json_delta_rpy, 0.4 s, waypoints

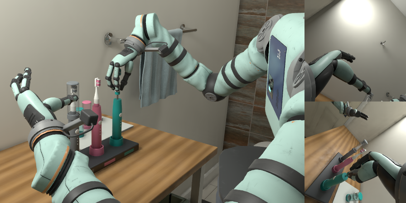R 469 -266 202, 11 8 -99, 54 83 13, 7, tips 13 28 104, 18 46 106, 3 49 105. L 508 91 293, 4 -98 17, -89 -11 -44, 81, tips 13 10 103, 18 -89 104, 3 -89 105. Camera 212 715 482, 15 -94 -30, -98 -17 5

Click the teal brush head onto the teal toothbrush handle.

{"right": {"position": {"x": -0.1, "y": -0.3, "z": -7.6}, "grip": 0.00, "thumb": {"thumb_x": 0.0, "thumb_y": 6.4, "thumb_z": -1.4}, "index": {"index_x": -0.5, "index_y": -4.9, "index_z": -1.6}, "middle": {"middle_x": 0.3, "middle_y": -1.1, "middle_z": -0.4}}, "left": {"position": {"x": -0.4, "y": 0.4, "z": 0.1}}}
